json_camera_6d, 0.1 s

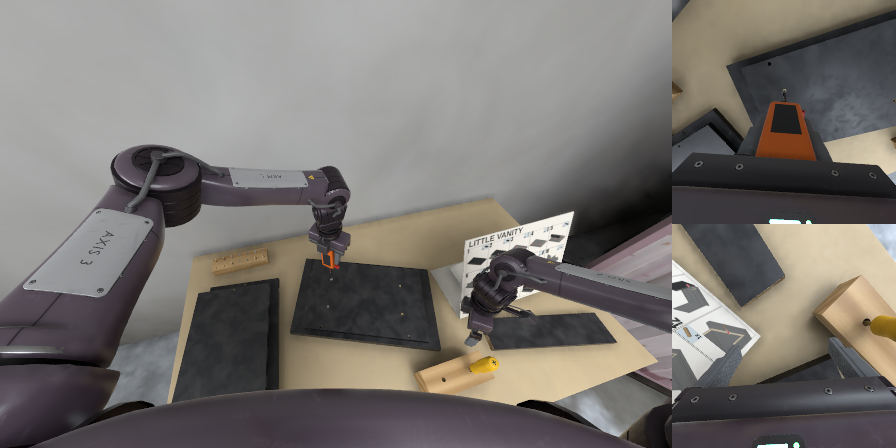R 406 296 671, 16 69 71, -44 69 -57, 110. L -19 102 700, -1 66 75, 89 35 -30, 42. Base. Head 0 50. Camera 1570, 0 -64 -77
{"right": {"position": [0.406, 0.296, 0.671], "rotation": [0.883, 0.218, -0.416, -0.441, 0.691, -0.573], "gripper": 0.110}, "left": {"position": [-0.019, 0.102, 0.700], "rotation": [0.462, -0.663, 0.590, 0.887, 0.351, -0.299], "gripper": 0.042}, "base": [0.000, 0.000, 0.000], "head": [-0.002, 0.871]}

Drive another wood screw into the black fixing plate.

{"right": {"position": [0.406, 0.296, 0.670], "rotation": [0.882, 0.217, -0.417, -0.441, 0.691, -0.573], "gripper": 0.110}, "left": {"position": [-0.019, 0.108, 0.704], "rotation": [0.462, -0.662, 0.590, 0.887, 0.352, -0.300], "gripper": 0.032}, "base": [0.000, 0.000, 0.000], "head": [-0.001, 0.871]}
